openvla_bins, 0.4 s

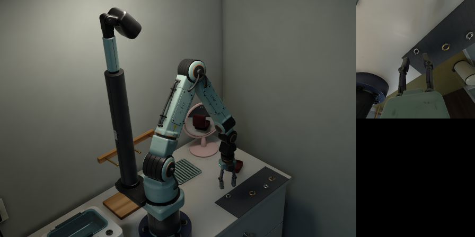R 171 224 1566, 6 84 54, 97 -18 18, 32. Camera 1098, -6 -84 -53

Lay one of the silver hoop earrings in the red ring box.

128 130 130 128 125 126 88
